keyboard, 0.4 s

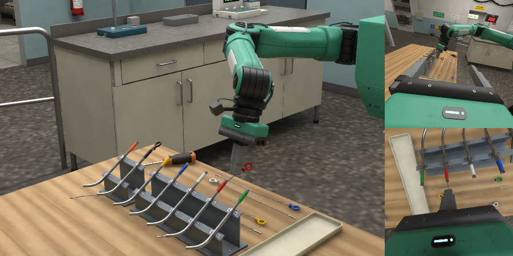R 92 530 1142, -19 97 -18, -69 0 73, 0. L 401 368 969, -75 7 66, 66 3 75, 110. Camera 1492, -1 35 94, 100 2 0

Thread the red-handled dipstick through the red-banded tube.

R> a9 f4 s8 i2 e1 l3 z18
